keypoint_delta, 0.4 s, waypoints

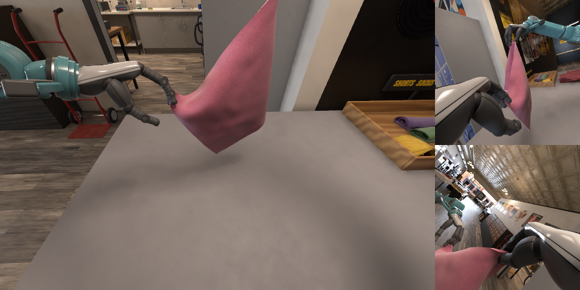R 104 -3 398, -53 82 22, -75 -57 32, 0, tips 17 40 126, 22 51 126, 7 49 126. L -114 184 304, 61 79 0, -53 42 -73, 40, tips 15 -20 125, 21 -75 125, 4 -74 125. Base. Head 0 43. Camera 1285, 0 68 73, 100 0 0

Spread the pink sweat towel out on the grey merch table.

R500500500503502498497497501t502536481i497475487m497488493 L497500502504497503498501497t500500500i501500501m500500500 B500500500
